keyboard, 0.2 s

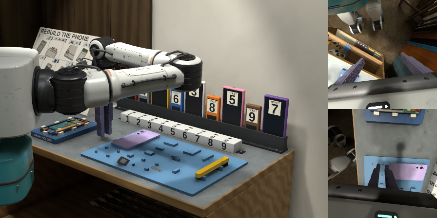R -174 574 1554, 0 100 2, 69 -1 72, 17. L -620 459 1490, 0 100 0, -100 0 -3, 128. Camera 639, 0 31 95, 100 -1 0

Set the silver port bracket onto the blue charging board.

R> d34 s33 e1
